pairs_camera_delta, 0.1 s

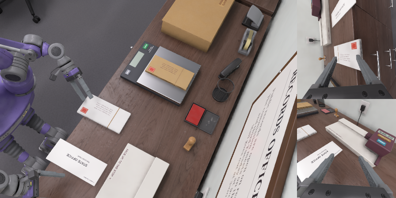R -316 323 1095, 69 25 68, 19 84 -50, 80. L -281 -9 1363, 48 83 27, -63 11 77, 63. Camera 1274, 10 -48 -87

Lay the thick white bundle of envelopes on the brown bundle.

R: position x=+0 y=+0 z=+0 | L: position x=-20 y=+0 z=+22 rotation rx=-1.6 ry=+1.1 rz=+1.5
